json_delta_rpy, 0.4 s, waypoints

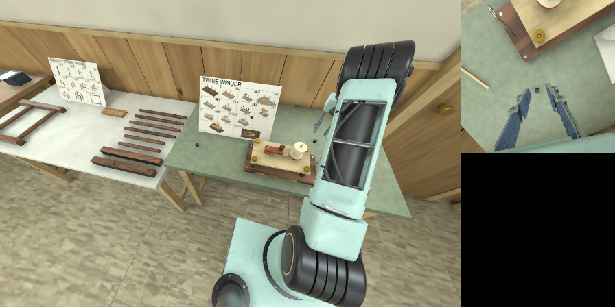R 626 -137 128, -1 0 -100, 20 98 0, 40. Base. Camera -11 155 692, 55 16 -82, 27 -96 0

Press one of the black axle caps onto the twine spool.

{"arm": {"position": {"x": 35.4, "y": -21.3, "z": -70.5}, "rotation": {"roll": 0.2, "pitch": -0.8, "yaw": 1.2}}, "base": {"forward": 0.2, "left": -0.2, "turn_left": 0.0}}
